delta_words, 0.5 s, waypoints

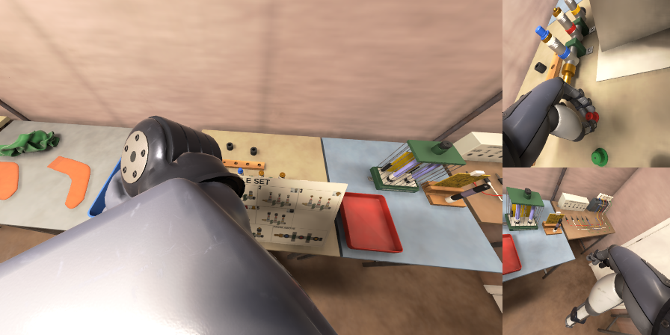R 550 197 -130, 0 100 0, 83 0 55, 96, tips 15 -12 123, 21 106 124, 4 106 125, -13 107 122, -28 104 102. L -191 713 319, 0 100 0, -92 0 -40, 10, tips 15 -32 125, 24 -57 126, 7 -57 125, -10 -40 66, -21 -39 59. Base. Head 57 58. Camera 734, 0 85 53, 100 0 0

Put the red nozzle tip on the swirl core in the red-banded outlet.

R right 0t500500500 L up 13 cw 1 close 10t501491498i499504499m499503499r500500495l501500496 B500500500
